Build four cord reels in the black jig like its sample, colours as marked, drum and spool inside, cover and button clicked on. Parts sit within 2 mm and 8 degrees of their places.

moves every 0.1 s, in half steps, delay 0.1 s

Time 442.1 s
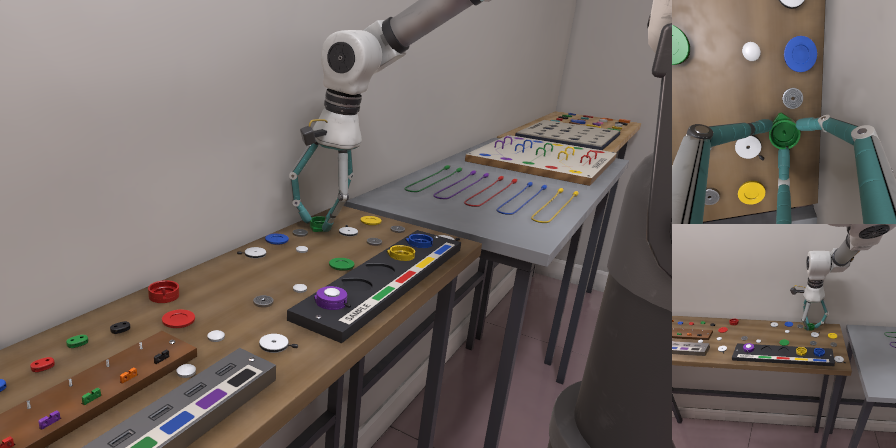C520 R498587490488599508460488591034t500478699i521512699m479512699e575464456

R502452489498516501500
R508442464494538499500
R514442434492560498500
R521456400490580499500
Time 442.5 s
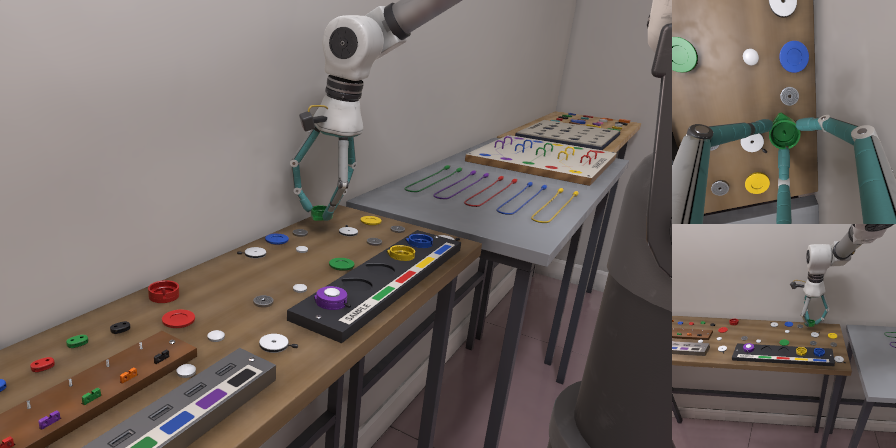C520 R499581489489599508468489594034t500478699i521512699m479512699e577460457

R527474376489594498500
R531490361489600498500
R530494354491602497500
R531496353492602495500e507496500
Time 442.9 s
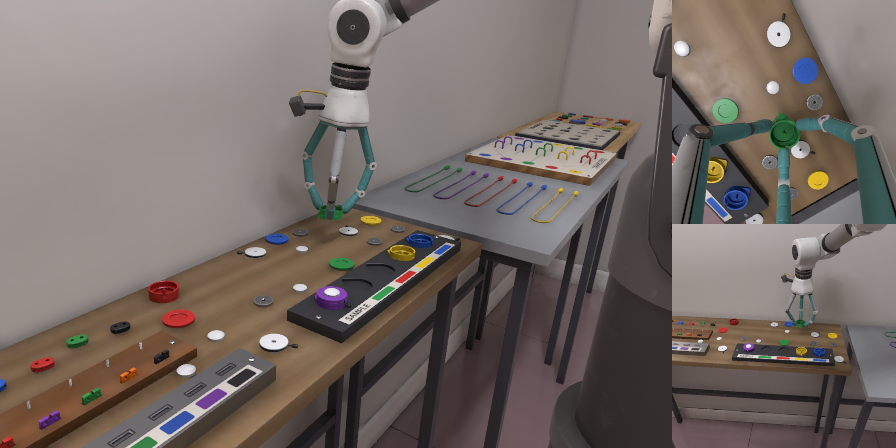C520 R503576471493600506515495599034t500478699i521512699m479512699e583455458

R531496353492604495500e500500500
R531498353495604496500e493506500
R532502358495602496500e490512499
R528512377498592497500e480518499
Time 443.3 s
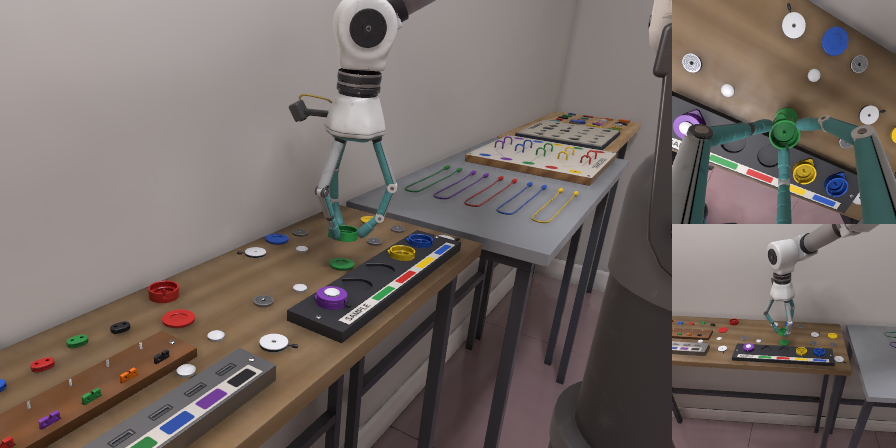C520 R508576447498600505567497574034t500478699i521512699m479512699e583455458

R521524403498576497500m517491494
R513528439498552497500
R507526467
R501516487
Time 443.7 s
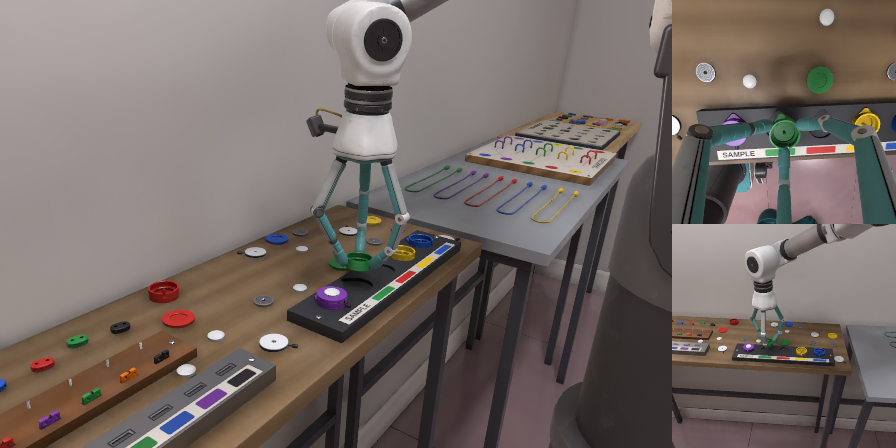C520 R512579430502600504593497538034t500478699i521512699m479512699e579459457

R501508494500504500500
hold
hold
hold
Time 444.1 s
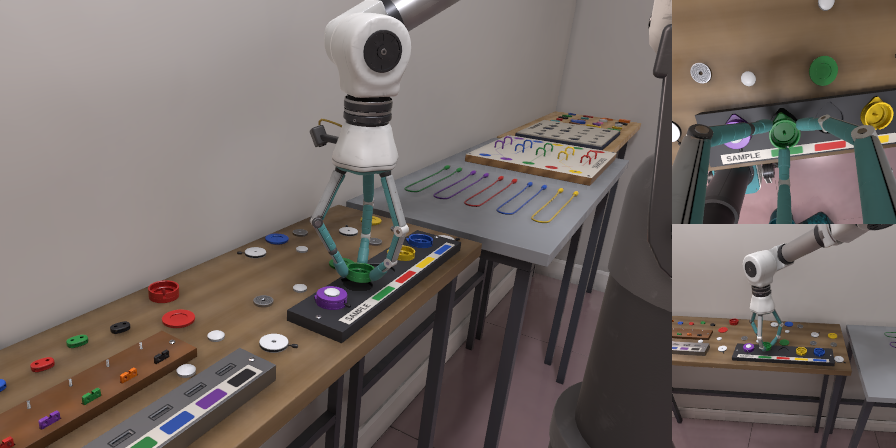C520 R512582429503600503594496533034t500478699i521512699m479512699e578460457

R499504498500502500500
R497508499500504500500
R497514499
R497514499
R499514498
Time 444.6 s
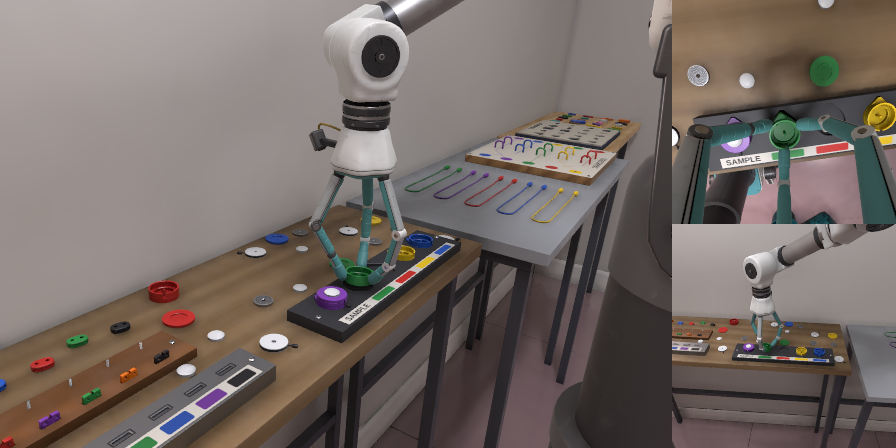C520 R512583429503600503595496531034t500478699i521512699m479512699e577461457

R501510497
hold
hold
hold
